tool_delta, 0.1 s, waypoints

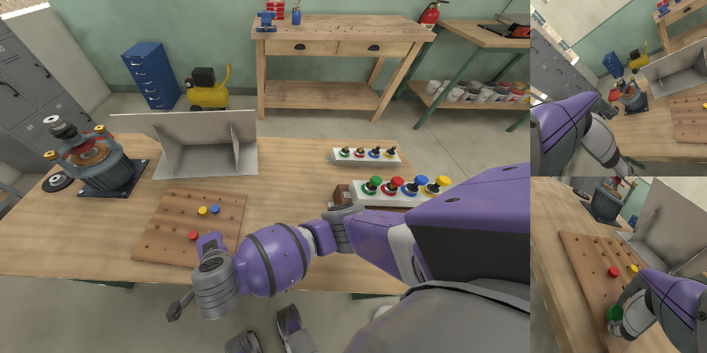R -142 536 118, 0 100 0, -46 0 89, 13, tips 15 28 124, 16 67 125, 6 43 71, -10 40 63. L -456 137 8, 0 100 0, 41 0 -91, 96, tips 15 12 123, 21 -106 124, 4 -106 125, -12 -107 122. Base. Head -24 53. Camera 567, 0 80 60, 100 0 0

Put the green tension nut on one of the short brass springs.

R500500488499500502487t501513497i502487497m500500496r500500497 L501501501500500500500 B500500500 E499500
